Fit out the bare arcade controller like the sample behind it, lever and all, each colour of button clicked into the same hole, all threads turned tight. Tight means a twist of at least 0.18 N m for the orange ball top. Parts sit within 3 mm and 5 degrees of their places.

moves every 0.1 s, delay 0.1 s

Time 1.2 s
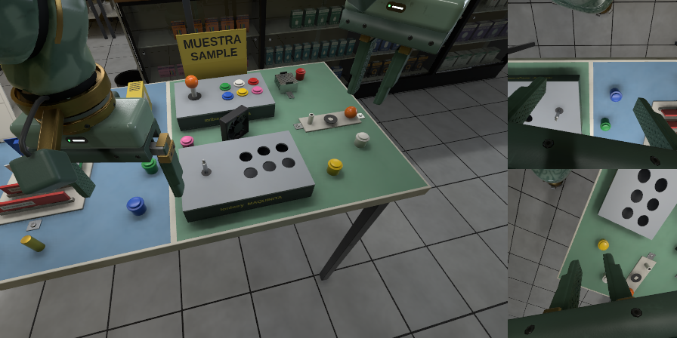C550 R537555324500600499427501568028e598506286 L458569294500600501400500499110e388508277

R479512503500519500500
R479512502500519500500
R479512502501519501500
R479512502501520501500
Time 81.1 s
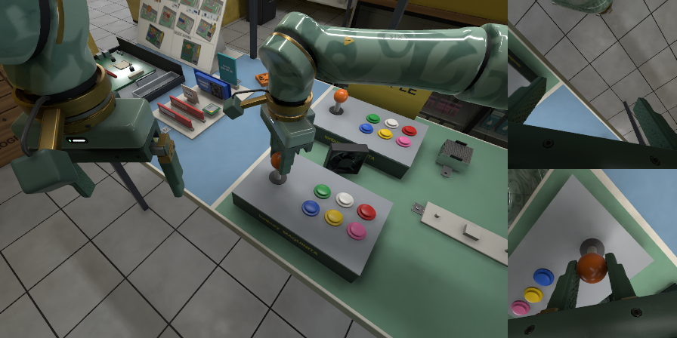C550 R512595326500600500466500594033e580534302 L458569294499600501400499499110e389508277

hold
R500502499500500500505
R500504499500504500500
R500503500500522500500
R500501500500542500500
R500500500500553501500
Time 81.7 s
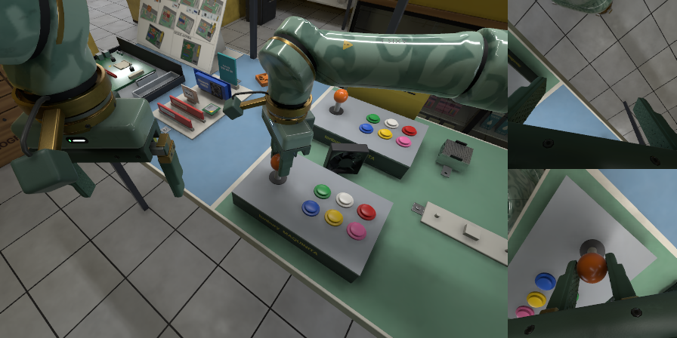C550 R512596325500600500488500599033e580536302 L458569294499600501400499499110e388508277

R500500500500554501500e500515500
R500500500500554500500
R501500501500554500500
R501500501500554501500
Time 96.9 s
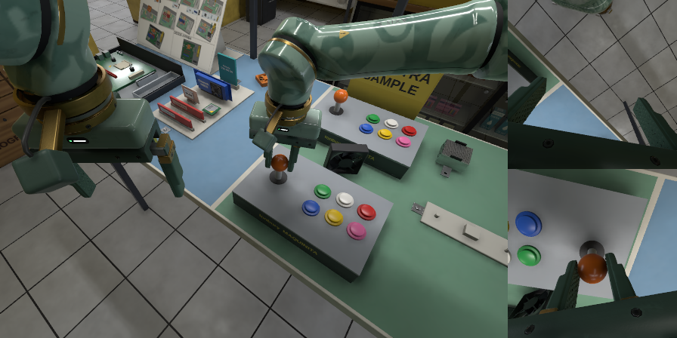C550 R512596326500600500409500541033e578525301 L458569294499600501400499499110e389509277

R501500500500556501495
R501500500500555501500
R501500500500555500500
R501500500500555500500
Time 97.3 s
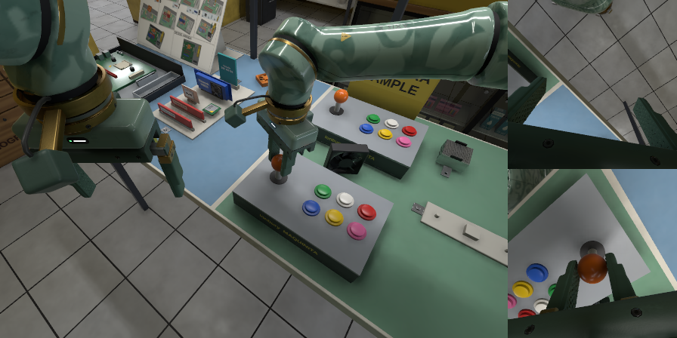C550 R512596326500600500470500595033e579528301 L458569294499600501400499499110e389509277

R501500499500556500500
R501500499500555500500e504512500
R501500499500555501500
R501500499500555501500
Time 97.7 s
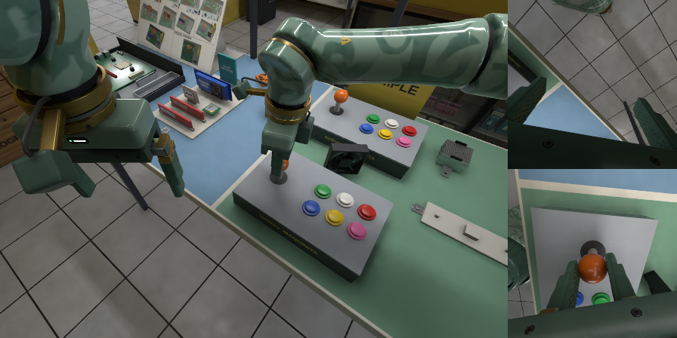C550 R512596326500600500551500586033e580533302 L458569294500600501400500499110e389509277

R501500499499555500500
R501500499499556500500
R501500499499556501500
R501500499500555501500
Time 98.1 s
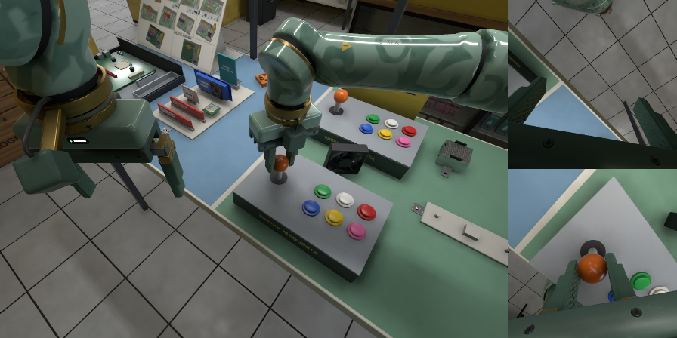C550 R512596326501600500598499520033e580537302 L458569294499600501400500499110e389509277

R501500499500555501500
R501499499499555501500
R501499499499555501500
R501499499500555501500e500517499
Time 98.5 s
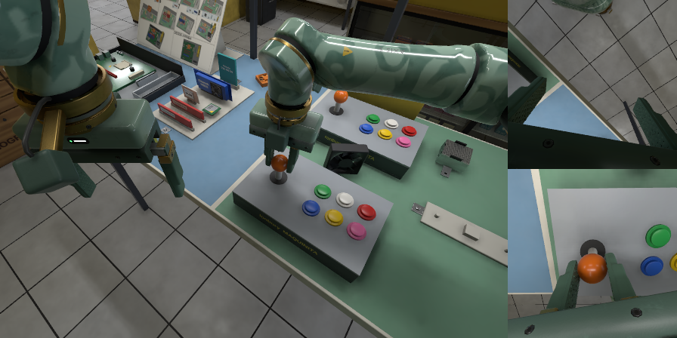C550 R512596326500600500580500441033e580542302 L458569294499600501400500499110e389509277

R501499499500555500500
R500499499500555501500
R500499499500547501511
R500499499500508500500
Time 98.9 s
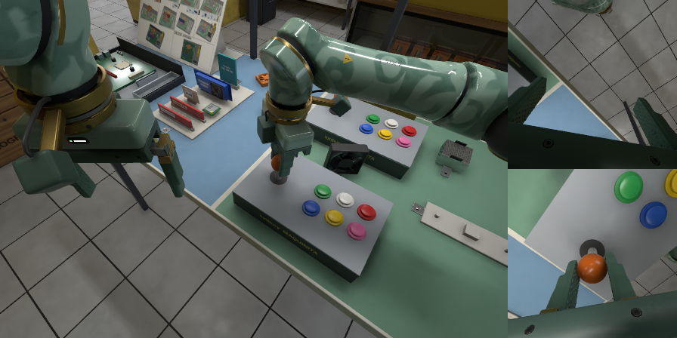C550 R512596326500600500511500401038e580549301 L458569294499600501400499499110e389509277

R500500499500467500500
R500500500500449500500
R500500499500445500500
R500499499501444500500
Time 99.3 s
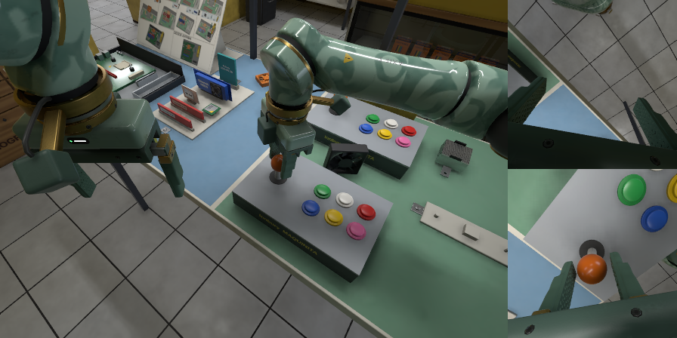C550 R512596326500600500554500416044e580544302 L458569294499600501400499499110e389509277

R500499500501445500500
R500499500500445500500
R500499499500445500500
R500499499501445500500
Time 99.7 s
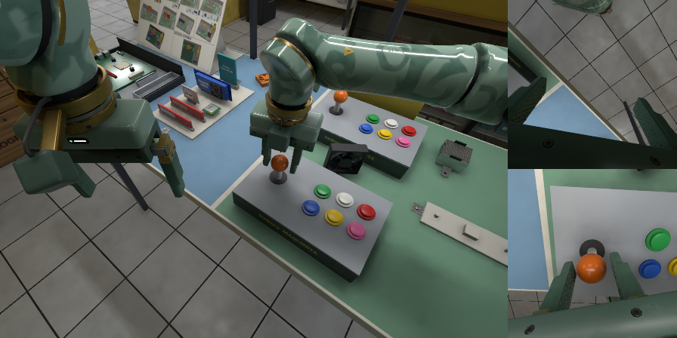C550 R512596326500600500599500485044e580538302 L458569294499600501400499499110e389509277

R500499500501445500500
R500500500500445500500
R500500499500446500500
R500499499501445500500
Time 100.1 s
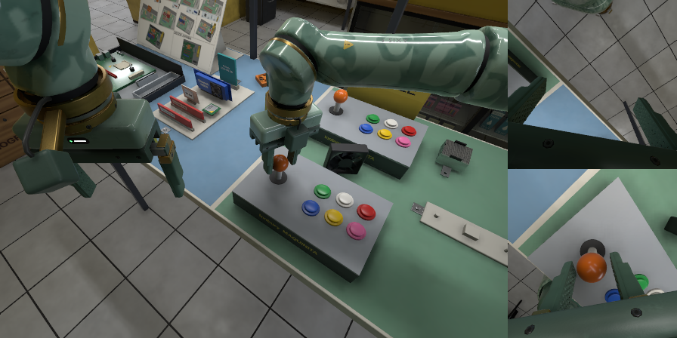C550 R512597326500600500578500563044e580533302 L458569294499600501400499499110e389509277

R500499499501445500500e498493500
R500499500500445499500
R500500500500445499500
R499499500500445500500
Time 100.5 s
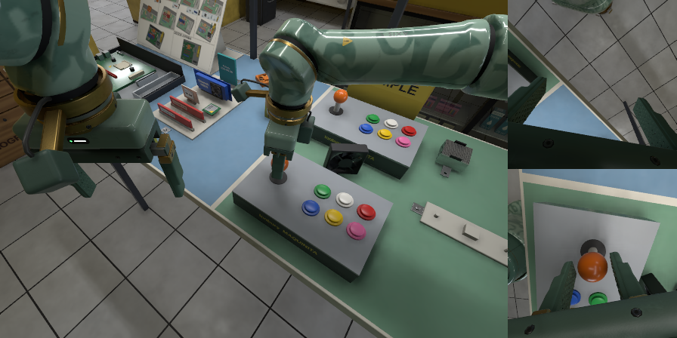C550 R512596326500600500506500600044e579529302 L458569294499600501400499499110e389509277

R500499499500445500500
R500499499501445500500
R500499499501445500500
R500500499500446500500
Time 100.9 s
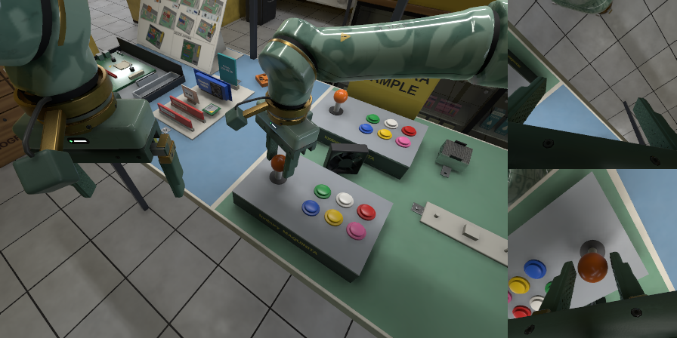C550 R512596326500600501430500571044e578525301 L458569294499600501400499499110e389509277

R500500500500445499500
R500500500500445499500
R500499499500449500500
R500499500500468500500
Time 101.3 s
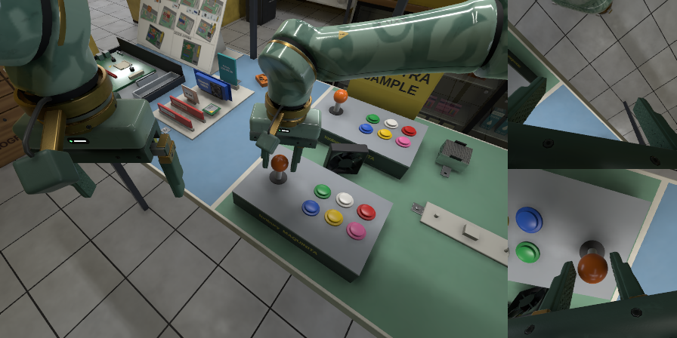C550 R512596326500600500400500497044e577522301 L458569294499600501400499499110e389509277

R500499500500489500500
hold
hold
R500500499500524500485
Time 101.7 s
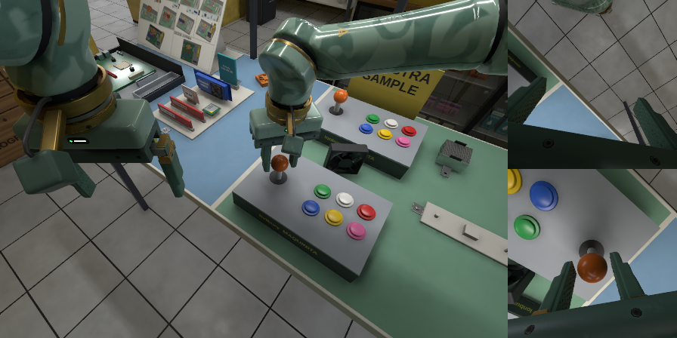C550 R512596326500600500403500478044e577522301 L458569294499600501400499499110e389509277

R501500499500547500500
R500500499500554500500
R500500499500555500500e503509501
R500500499500555501494
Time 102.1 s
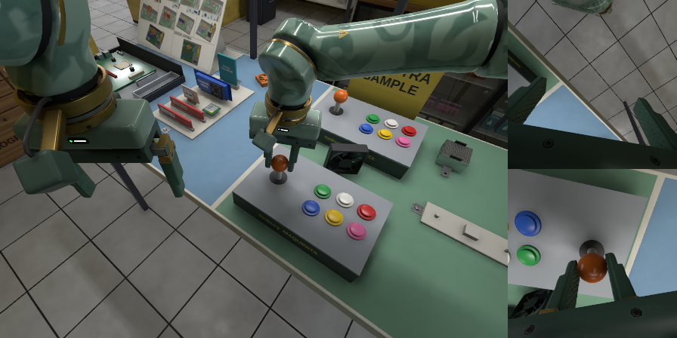C550 R512596326500600500409500542033e578525301 L458569294499600501400499499110e389509277

R500500499500555501500
R500500499500555501500
R500499499500556501500
R500499499500555501500
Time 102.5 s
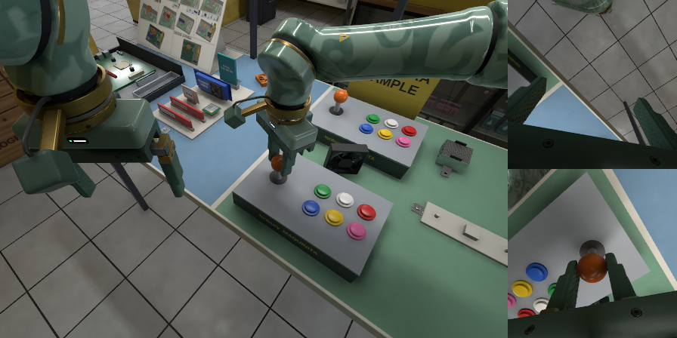C550 R512596326501600500471500596033e579528301 L458569294499600501400499499110e389509277

R500499499500554501500
R500499499500555501500
R501499499500555501500
R501499499500555501500
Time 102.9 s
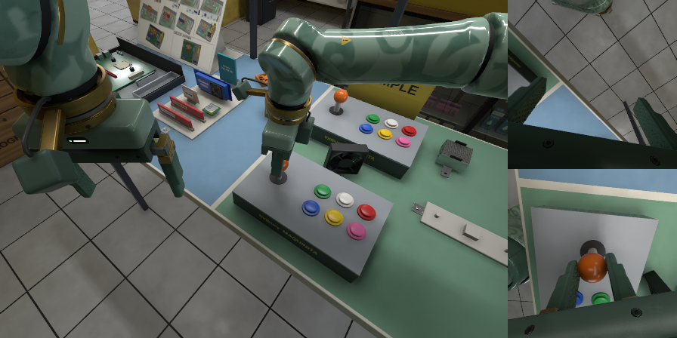C550 R512596326500600500551500586033e580532301 L458569294499600501400499499110e389509277

R501499499499555500500e501514501
R501499499499555501500
R500499499499555501500
R501499499499555501500
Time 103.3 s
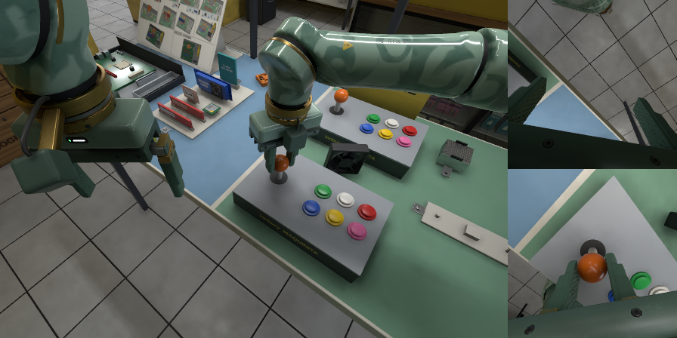C550 R512596325500600500598500520033e580537302 L458569294500600501400500499110e389508277

R501499499500555501500
R501499499500555501500
R501499499500555501500
R501499499500555501500
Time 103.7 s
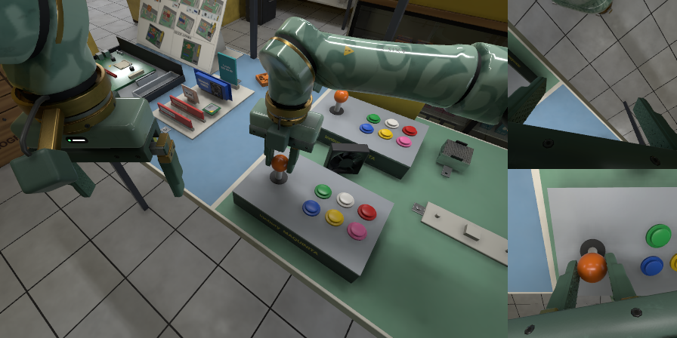C550 R512596325500600500581500441033e580542302 L458569294500600501400500499110e389508277

R501499499500556500500
R501499499500556500500
R501499499500547501511
R501499499500508501500
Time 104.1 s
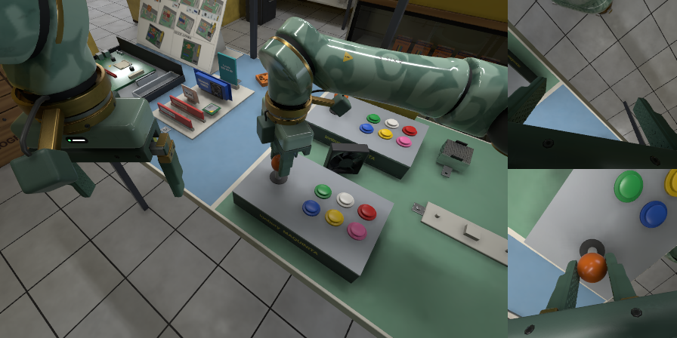C550 R512596325500600500511500401036e580547301 L458569294500600501400500499110e389508277

R501500499500467500500
R500500500500448499500
R499499500500445499500
R499499499500444500500e500490500
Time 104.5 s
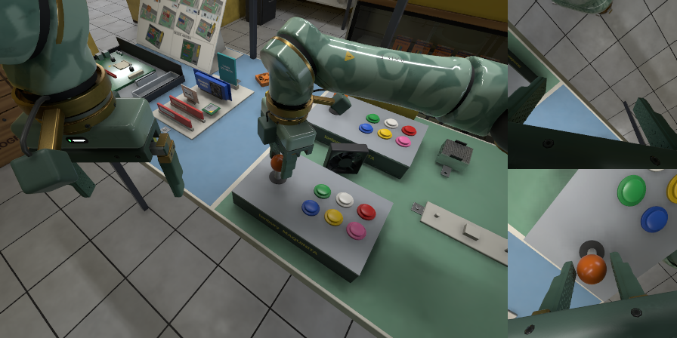C550 R512596326500600500554500416044e580542302 L458569294499600501400499499110e389508277

R500499499500444500500
R501499500501445500500
R500500500501445500500
R500500500500445500500
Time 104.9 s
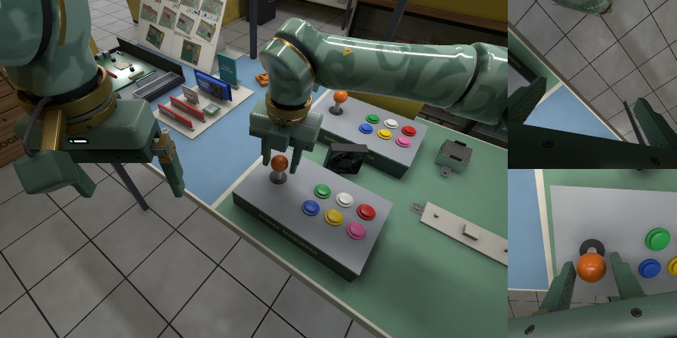C550 R512596326500600500599500484044e580538302 L458570294499600501400499499110e389509277

R500499499500445500500
R500499499500445500500
R500499499501445500500
R500499500501445500500
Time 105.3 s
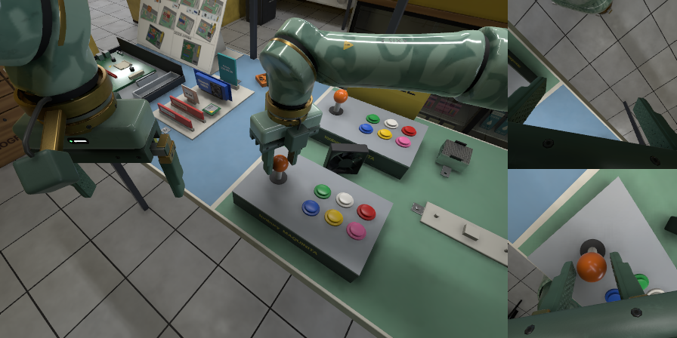C550 R512596326500600500578500563044e580533302 L458569294499600501400499499110e389509277

R500499500500446499500
R500499499500445499500
R500500499500445500500
R500499499500445500500
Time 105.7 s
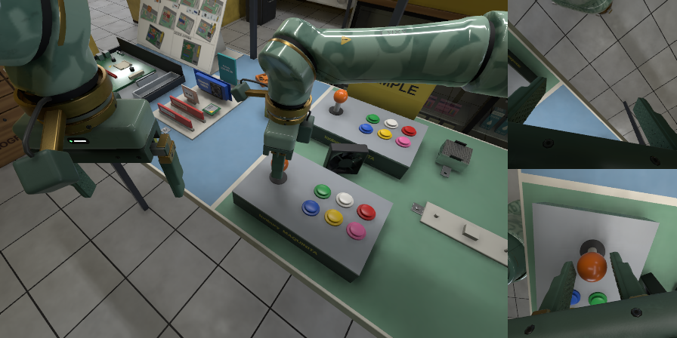C550 R512596326500600500506500600044e579528301 L458569294499600501400499499110e389509277

R500499500500445500500
R499499500501445500500
R500500499500445500500
R500500499500445500500
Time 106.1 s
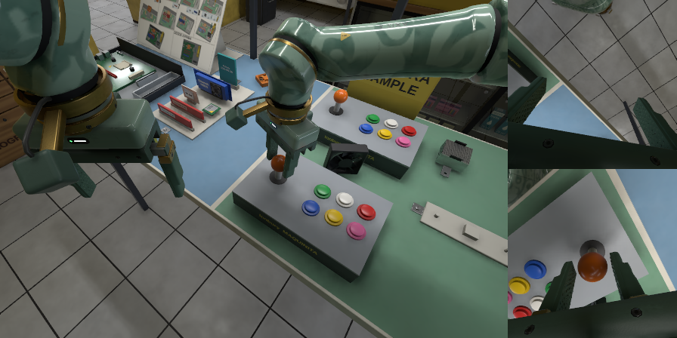C550 R512596326500600500430500571044e578525301 L458569294499600501400499499110e389509277

R500499500500445500500
R500499500501445499500
R500499500501449499500
R500500499500468500500
